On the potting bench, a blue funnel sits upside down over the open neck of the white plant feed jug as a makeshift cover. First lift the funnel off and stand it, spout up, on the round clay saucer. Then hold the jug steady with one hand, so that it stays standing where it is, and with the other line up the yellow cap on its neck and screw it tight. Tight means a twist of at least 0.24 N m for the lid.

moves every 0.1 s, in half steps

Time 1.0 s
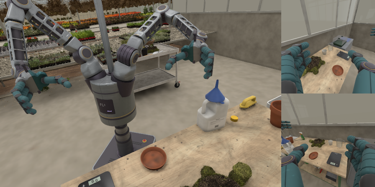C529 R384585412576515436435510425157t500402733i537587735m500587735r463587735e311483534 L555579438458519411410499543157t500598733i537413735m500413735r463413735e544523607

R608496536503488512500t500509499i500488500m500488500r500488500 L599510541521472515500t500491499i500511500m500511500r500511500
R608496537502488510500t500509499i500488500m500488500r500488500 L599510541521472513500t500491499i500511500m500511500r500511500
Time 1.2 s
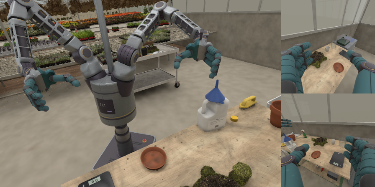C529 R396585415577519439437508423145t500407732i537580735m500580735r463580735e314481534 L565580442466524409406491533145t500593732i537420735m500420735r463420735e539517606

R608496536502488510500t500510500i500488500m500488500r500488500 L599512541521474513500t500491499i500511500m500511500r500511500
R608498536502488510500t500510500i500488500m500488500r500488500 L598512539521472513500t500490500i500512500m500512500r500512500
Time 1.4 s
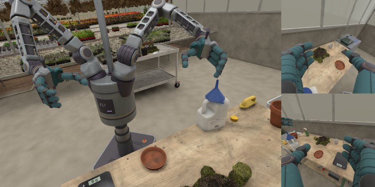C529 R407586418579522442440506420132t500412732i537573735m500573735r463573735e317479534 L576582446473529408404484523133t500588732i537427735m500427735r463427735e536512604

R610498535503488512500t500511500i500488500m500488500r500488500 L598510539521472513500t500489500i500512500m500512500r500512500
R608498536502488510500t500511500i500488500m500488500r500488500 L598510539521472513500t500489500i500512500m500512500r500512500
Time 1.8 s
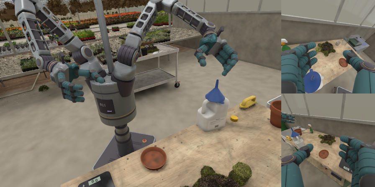C529 R430586425581528449446503416105t500425732i537558735m500558735r463558735e323476532 L597585453486541410404471501106t500576732i537441735m500441735r463441735e532501596

R610496535502490510500t500511500i500488500m500488500r500488500 L600512537522470512500t500489500i500512500m500512500r500512500
R610496535502488510500t500512500i500488500m500488500r500488500 L600512539522470512500t500488500i500505500m500505500r500505500
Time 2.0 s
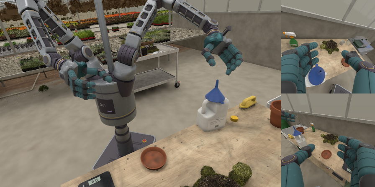C529 R442586428582531452449502414092t500431732i537551735m500551735r463551735e327475530 L608587457493548412406467489093t500569732i537448735m500448735r463448735e532495590

R607498534500488511500t500512500i500488500m500488500r500488500 L600510537522470512500t500488500i500505500m500505500r500505500
R607496534500490511500t500512500i500488500m500488500r500488500 L600512537522470512500t500488500i500503500m500503500r500503500
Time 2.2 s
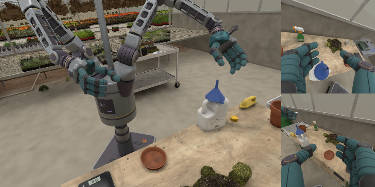C529 R453587431583535456452500412077t500438732i537544735m500544735r463544735e331474528 L618589461499554416410463477085t500562732i537449735m500449735r463449735e532491583

R607496534502490510500t500512500i500495500m500495500r500495500 L599514535522472512500t500488500
R610494535502490510500t500512500i500496500m500496500r500496500 L598518533522472512500t500497499i500503499m500503499r500503499
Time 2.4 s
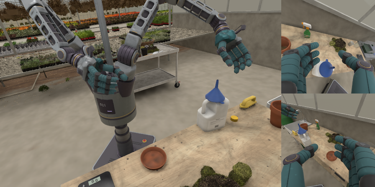C529 R464587434583538459455500411067t500445732i537540735m500540735r463540735e335473525 L629591465503560420415460466076t500556732i537451735m500451735r463451735e534488575

R609496533500488511500t500512500 L599526535522470512500t500489498i500508499m500508499r500508499
R610496535499488509500t500512500 L593540531522470512500t500496500i500501500m500501500r500501500
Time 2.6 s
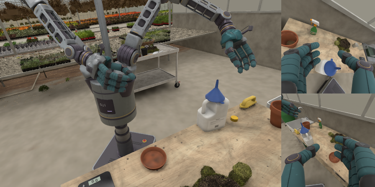C529 R476587438583542462459498409059t500452732i537539735m500539735r463539735e340473522 L639594469507567426421458455069t500552731i537455734m500455734r463455734e537488568

R609494533501490508500t500503499i500497499m500497499r500497499 L588552529522470512500t500492500i500503500m500503500r500503500
R610494535501490508500t500511497i500493498m500493498r500493498e563500465 L575566525524470512500t500500501i500496500m500496500r500496500
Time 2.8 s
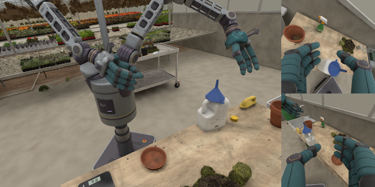C529 R487587441583544465462498407054t500455732i537537734m500537734r463537734e346472518 L648600472509572432428457445066t500549731i537455734m500455734r463455734e542490562

R609494533502490510500t500504500i500499500m500499500r500499500e566500466 L561580522526468511500i500497500m500497500r500497500
R607496534499490509500t500508499i500498500m500498500r500498500e572500466 L543592515525468509500
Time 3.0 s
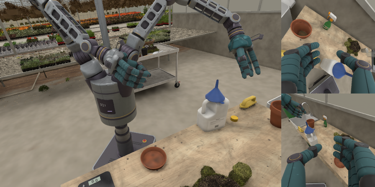C529 R499588444582548469466497406046t500460731i537535734m500535734r463535734e353472515 L654610474512578439436459435069t500550732i537453734m500453734r463453734e547492557

R608494531499490509500t500513497i500495499m500495499r500495499e578502468 L525600507525470509500t500501500
R609494533501490508500t500499501i500503501m500503501r500503501 L508604503526470511500
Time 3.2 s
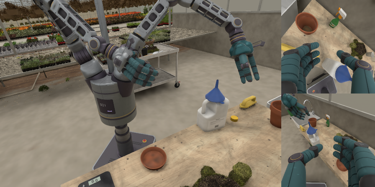C529 R510588447581551472470496405038t500466730i537532733m500532733r463532733e360472512 L657620475514583446445461426070t500550732i537452734m500452734r463452734e551494552

R611492532501490508500i500504501m500504501r500504501 L495606498526470511500e531520450
R608494531501490508500 L486606493526470511500e535528464
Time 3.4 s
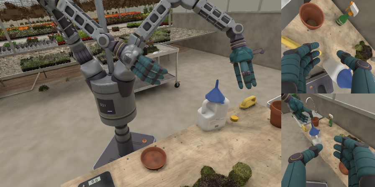C529 R521588450580554476473496404046t500462731i537536734m500536734r463536734e367473509 L657631475514588455455465418070t500551732i537452734m500452734r463452734e554496548

R609494533499490509500 L482610492525472513500e542538465
R611494532499490509500 L481608491525472513500e545544458
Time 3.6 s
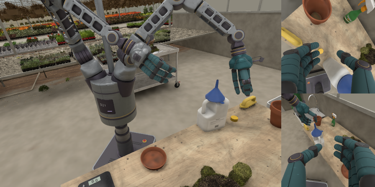C529 R533588454579557479477495403049t500460732i537537735m500537735r463537735e374475505 L656643475513592463465469411070t500551732i537452734m500452734r463452734e558500546

R613494531501490508500 L480608489525472513500e548552454
R611496532500490506500 L480606489525472513500e550558453
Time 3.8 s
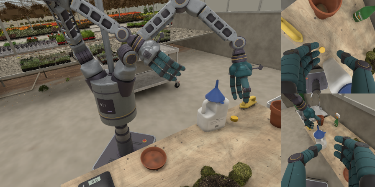C529 R544589457578561482481496402049t500460732i537537735m500537735r463537735e382477501 L655654475512595472476475406070t500551732i537452734m500452734r463452734e562505542

R608496531500492506500 L478606488525474513500e554568454
R611494532500490506500 L478598489525474513500e552572453
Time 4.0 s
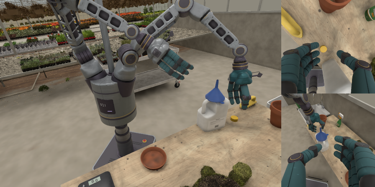C529 R555589460576563485485495401049t500460732i537537735m500537735r463537735e390480497 L653665474509598481487482403070t500551732i537452734m500452734r463452734e568511538

R613496531500490506500 L478590489525474513500e549576452
R608506525500490506500 L479574491522476512500e543572456
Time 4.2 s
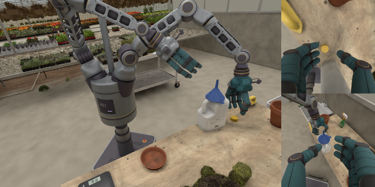C529 R567589463574566489489496401049t500460732i537537735m500537735r463537735e398486492 L651674474505599490497490401070t500551732i537452734m500452734r463452734e572518534

R603514524500490506500 L484556492519478509500e537566463
R589530515500492504500 L487540495514484507500e528556473
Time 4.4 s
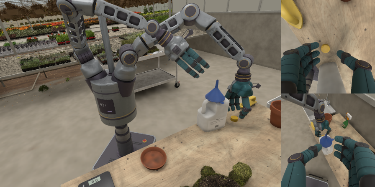C529 R577592466572569492493496400049t500460732i537537735m500537735r463537735e407492488 L650679473502600496505496400070t500551732i537452734m500452734r463452734e576524531

R577542509499492503500 L490526496510488504500e522546480
R556548500499494503500 L491514499506494504500
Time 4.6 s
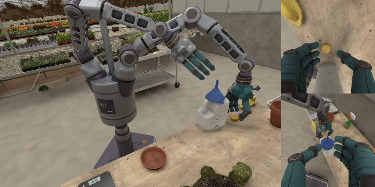C529 R585597466570571495497496400049t500460732i537537735m500537735r463537735e415498485 L649682473500600500509500400070t500551732i537452734m500452734r463452734e577528529

R542540498498496501500 L496502500503498501500
R526528496499498498500 L496498502
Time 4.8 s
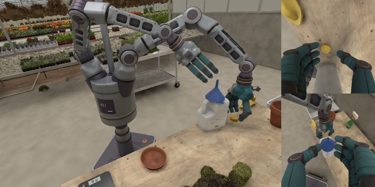C529 R589602466569572496498496400049t500460732i537537735m500537735r463537735e420503482 L649682473500600500509500400070t500551732i537452734m500452734r463452734e578529529

R516518498499500498500
R507510497499500498500
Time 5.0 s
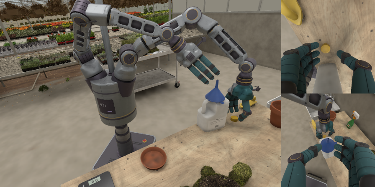C529 R590604466569572496499496400049t500460732i537537735m500537735r463537735e423506481 L649682473500600500509500400070t500551732i537452734m500452734r463452734e578529529

hold
hold
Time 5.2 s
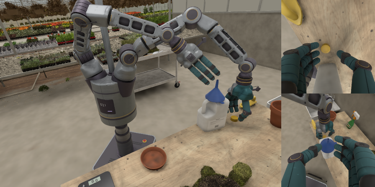C529 R591604466569572497499496400049t500460732i537537735m500537735r463537735e423507481 L649683473500600500509500400070t500551732i537452734m500452734r463452734e578529529

hold
hold
hold
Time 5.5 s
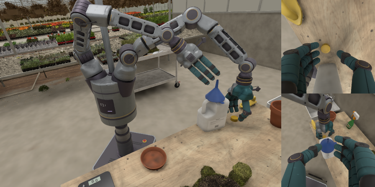C529 R591604465570572496499496400049t500460732i537537735m500537735r463537735e423506481 L649683473500600500509500400070t500551732i537452734m500452734r463452734e578529529

hold
R497494503 L497494503
R497492503 L497492503
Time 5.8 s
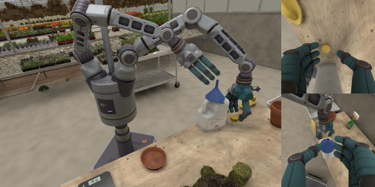C529 R591604465570572496499496400049t500460732i537537735m500537735r463537735e423506481 L649683473500600500509500400070t500551732i537452734m500452734r463452734e578529529

hold
hold
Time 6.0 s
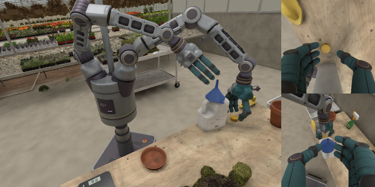C529 R590603465570572496499496400049t500460732i537537735m500537735r463537735e423506481 L649682473500600500509500400070t500551732i537452734m500452734r463452734e578529529

hold
R506506504t500502500i500498500m500498500r500498500
R515514505t500508500i500492500m500492500r500492500
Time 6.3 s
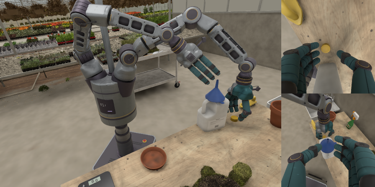C529 R591604465570572496499496400049t500460732i537537735m500537735r463537735e423506481 L649682473500600500509500400070t500551732i537452734m500452734r463452734e578529529

R523524503t500503500i500499500m500499500r500499500
R525526503t500503499i500498499m500498499r500498499e542524507
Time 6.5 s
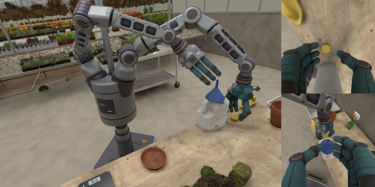C529 R593606466569572496499496400040t500464732i537533735m500533735r463533735e426509481 L649682473500600500509500400070t500551732i537452734m500452734r463452734e578529529

R525528503t500502500i500498500m500498500r500498500e542524508
R526524505t500505500i500495500m500495500r500495500e541526505
